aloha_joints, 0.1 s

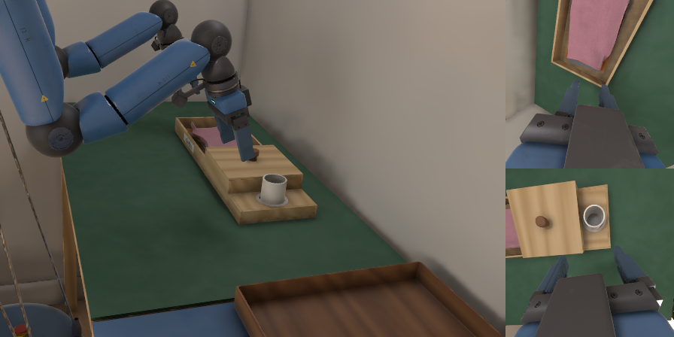R joints -8 10 115 -1 -106 1, 530 -158 146, 33 3 -94, 10 -99 0, 88. L joints 15 10 108 5 -99 -93, 543 317 112, 35 0 -94, -92 -18 -34, 40. Torso joints 657. Base. Camera 156 -1178 563, 35 85 -39, 94 -33 11
[0.256, 0.181, 1.886, 0.087, -1.723, -1.620, 0.43, -0.134, 0.176, 2.014, -0.012, -1.857, 0.024, 0.94, 0.657, 0.000, 0.000, 0.000]

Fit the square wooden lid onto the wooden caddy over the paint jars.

[0.256, 0.181, 1.886, 0.086, -1.723, -1.620, 0.43, -0.020, 0.108, 2.109, 0.038, -1.867, -0.093, 0.98, 0.657, 0.000, 0.000, 0.000]
